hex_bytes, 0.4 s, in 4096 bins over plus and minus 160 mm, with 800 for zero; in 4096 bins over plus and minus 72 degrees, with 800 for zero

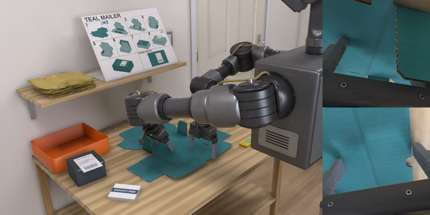R 140 687 1206, -1 100 2, 68 2 -73, 110. L -26 696 1279, 34 88 32, -68 0 74, 90. Camera 714, -2 37 93, 100 6 0

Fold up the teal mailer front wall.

80D8658338197F57FF00081780082E8008008002F0
